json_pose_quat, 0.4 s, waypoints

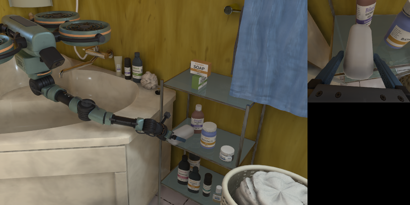R 566 471 30, -3 80 -60, 100 4 0, 80. Camera 1425 -414 884, -67 57 -47, 64 77 1
{"arm": {"position": [0.566, 0.471, 0.030], "rotation": [0.322, -0.621, -0.645, -0.307], "gripper": 0.080}}

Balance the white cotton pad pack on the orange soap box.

{"arm": {"position": [0.566, 0.473, 0.029], "rotation": [0.321, -0.622, -0.645, -0.307], "gripper": 0.077}}
